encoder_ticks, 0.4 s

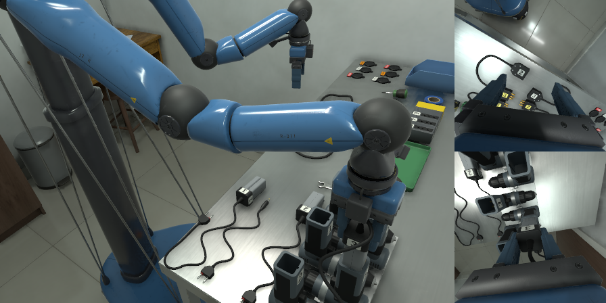R joints 10 48 55 0 -103 101, 681 -320 1044, -1 0 -100, 94 -35 -1, 43. L joints 23 17 96 0 -113 -23, 491 392 982, 0 0 -100, 0 100 0, 94. Torso joints 786. Base. Camera 623 -752 1547, -28 75 -60, 96 28 -10
2159,2592,2673,2044,875,3192,43,2313,2240,3144,2048,759,1783,94,786,0,0,2048

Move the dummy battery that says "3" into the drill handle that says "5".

2159,2590,2601,2043,947,3191,33,2312,2242,3142,2047,760,1784,94,786,0,0,2048
